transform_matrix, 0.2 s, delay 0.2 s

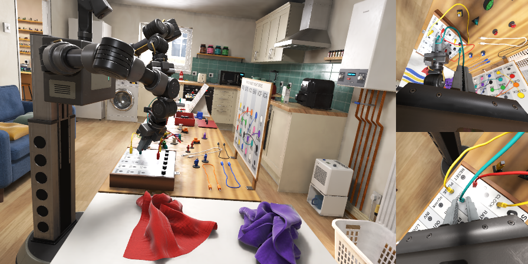R 415 -229 875, -44 25 -86, 50 87 -1, 19. L 455 -73 1104, 27 -32 -91, 77 64 0, 3. Base. Camera 716 -1257 1215, -8 97 -23, 99 10 10
right matrix: -0.746 0.499 -0.441 0.415 0.434 0.866 0.247 -0.229 0.506 -0.008 -0.863 0.875; gripper: 0.019
left matrix: -0.582 0.766 0.271 0.455 0.697 0.642 -0.320 -0.073 -0.419 0.002 -0.908 1.104; gripper: 0.003
base: 0.000 0.000 0.000

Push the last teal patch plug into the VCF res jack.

right matrix: -0.746 0.499 -0.441 0.439 0.434 0.866 0.247 -0.241 0.505 -0.007 -0.863 0.937
left matrix: -0.582 0.767 0.271 0.455 0.697 0.642 -0.320 -0.073 -0.419 0.003 -0.908 1.104; gripper: 0.000
